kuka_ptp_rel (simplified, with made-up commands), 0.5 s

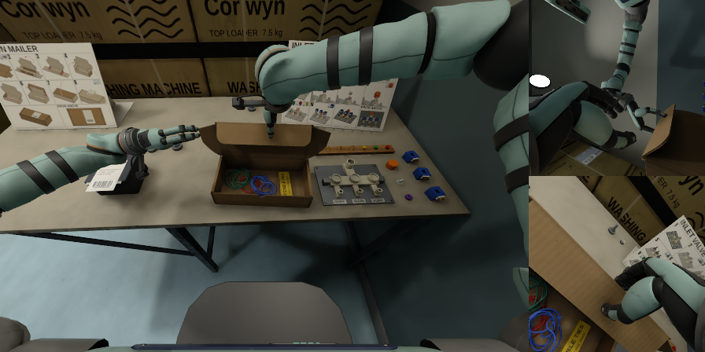R joints 112 38 -98 95 100 -78 110, 520 -15 1068, -10 1 -99, 99 -4 -10, 21, tips 12 23 104, 18 57 105, 4 58 105. L joints 43 73 -51 98 -6 66 5, 462 174 1101, 49 -83 -26, 49 51 -71, 34, tips 12 -16 105, 18 -62 106, 3 -63 105. Torso joints 293. Base. Head 0 49. Camera 108 2 1413, 60 0 -80, 0 -100 0

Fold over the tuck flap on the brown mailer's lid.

R: PTP_REL {A1 -0.53, A2 -0.22, A3 -0.67, A4 0.67, A5 -4.04, A6 0.85, A7 2.08}
R: GRIP(18.3)
L: PTP_REL {A1 -0.07, A2 0.08, A3 0.04, A4 0.14, A5 0.05, A6 -0.05, A7 -0.04}
L: GRIP(34.0)
